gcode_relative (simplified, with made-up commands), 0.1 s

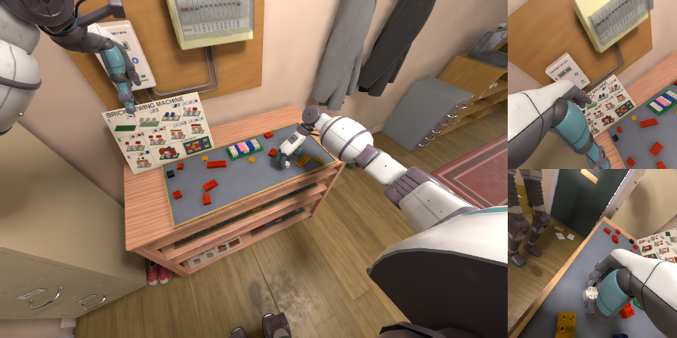R 651 -378 805, 0 0 -100, -12 99 0, 25, tips 22 35 153, 34 80 155, 9 80 154. L 688 129 1249, 0 0 -100, -100 0 0, 119, tips 22 14 152, 30 -130 154, 6 -130 154. Camera 150 -25 1496, 59 -21 -78, -33 -94 0

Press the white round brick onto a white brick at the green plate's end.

T1 G91 G1 X0.0 Y0.0 Z0.0 A0.0 B0.0 C0.0 S6.8
T1 M100 (thumb) 1.1 8.9 -5.7
T1 M100 (index) -0.1 -5.2 -2.3
T1 M100 (middle) 0.0 -4.2 -2.6
